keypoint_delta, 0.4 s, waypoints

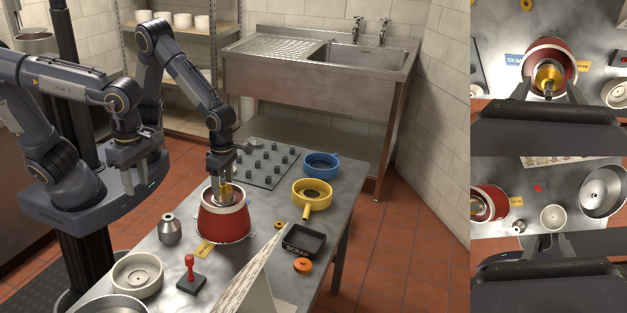R -239 523 781, 0 100 0, -46 0 -89, 40. L -43 678 1007, 0 100 0, -46 0 -89, 70. Base. Camera 839, 0 50 87, 100 1 0

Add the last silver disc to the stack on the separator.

R500500500 L510430539 B500500500
